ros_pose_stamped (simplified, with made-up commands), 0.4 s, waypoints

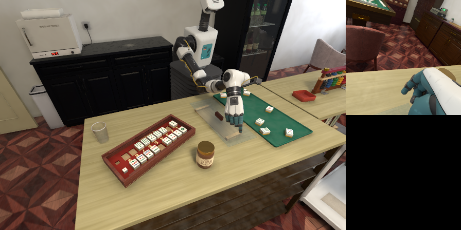R 739 -297 103, 29 12 -95, 65 -76 10, 28, tips 15 17 124, 15 76 126, 6 44 74, -10 40 66, -21 39 60. Base. Camera 1105 -840 611, -70 38 -60, 50 87 -3
pose: {position: {x: 0.7386, y: -0.2968, z: 0.1035}, orientation: {x: -0.923, y: -0.350, z: -0.159, w: 0.006}}
gripper: {position: 0.0282}
thumb: {thumb_x: 0.0151, thumb_y: 0.0169, thumb_z: 0.1242}
index: {index_x: 0.0153, index_y: 0.0764, index_z: 0.1255}
middle: {middle_x: 0.0063, middle_y: 0.0438, middle_z: 0.0738}
ring: {ring_x: -0.0099, ring_y: 0.0402, ring_z: 0.0658}
little: {little_x: -0.0215, little_y: 0.0388, little_z: 0.0595}
base: {forward: 0.0000, left: 0.0000, turn_left: 0.000}

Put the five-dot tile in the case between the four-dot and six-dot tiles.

pose: {position: {x: 0.7979, y: -0.2280, z: 0.0830}, orientation: {x: -0.953, y: -0.227, z: -0.198, w: 0.000}}
gripper: {position: 0.0288}
thumb: {thumb_x: 0.0149, thumb_y: 0.0169, thumb_z: 0.1242}
index: {index_x: 0.0159, index_y: 0.0756, index_z: 0.1255}
middle: {middle_x: 0.0063, middle_y: 0.0438, middle_z: 0.0739}
ring: {ring_x: -0.0100, ring_y: 0.0403, ring_z: 0.0654}
little: {little_x: -0.0209, little_y: 0.0389, little_z: 0.0589}
